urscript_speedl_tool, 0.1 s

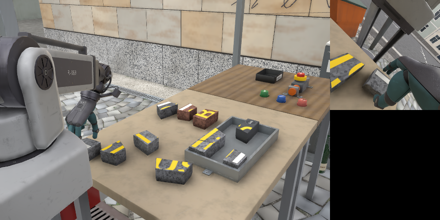R -274 479 839, 0 100 1, -51 1 -86, 68, tips 15 6 122, 24 88 123, 7 89 123, -9 31 78, -18 32 70. Base. Camera 533, -1 41 91, 100 2 0

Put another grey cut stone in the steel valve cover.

speedl(in_tool([-0.005, -0.003, 0.029, 0.00, 0.00, 0.00]), a=5)
rq_move(110)
set_thumb([0.000, 0.031, 0.000])
set_index([0.000, -0.036, -0.008])
set_middle([0.008, -0.033, 0.000])
set_ring([0.000, 0.000, 0.000])
set_little([0.000, 0.000, 0.000])
set_base([0.000, 0.000, 0.00])
